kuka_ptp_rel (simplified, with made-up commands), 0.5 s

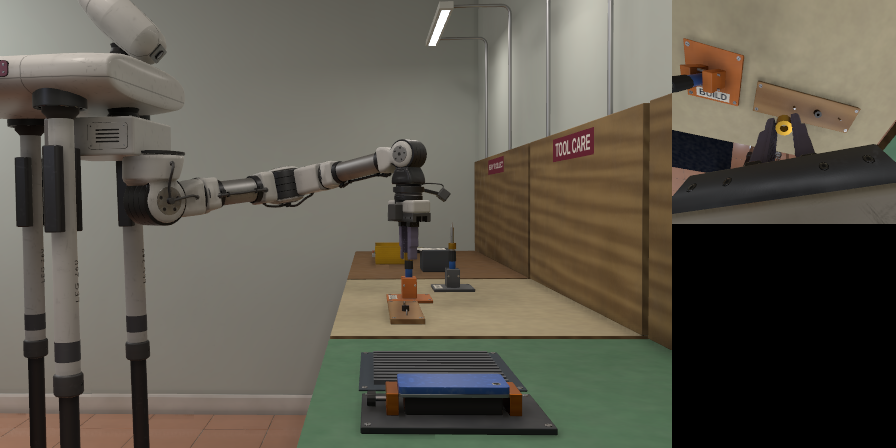R joints -57 95 81 87 85 100 -66, 786 126 128, 0 0 -100, 56 -83 0, 21. Torso joints 593. Camera 868 -1432 255, -16 99 -4, 99 16 -1

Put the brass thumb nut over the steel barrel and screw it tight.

PTP_REL {A1 -4.32, A2 8.09, A3 0.19, A4 -9.86, A5 -6.40, A6 2.33, A7 1.03}
GRIP(0.0)
